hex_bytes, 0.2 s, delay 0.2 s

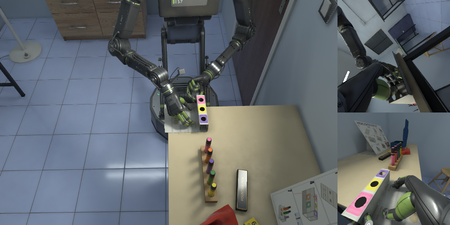R 67 951 664, 61 79 -5, 2 -8 -100, 68, tips 20 10 125, 24 91 126, 8 94 125, -10 40 65, -21 39 59. L 102 932 737, 2 -2 -100, 100 8 2, 0, tips 11 -41 123, 23 -50 124, 5 -53 124, -10 -43 55, -22 -42 50. Base. Camera 967, -2 81 58, 100 3 0

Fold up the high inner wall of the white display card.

7FF8048038008008003D08008008008008008008008008008008008008008008007BF8238018117F9724FEA800800800800800800800800800800800800800800800800800800
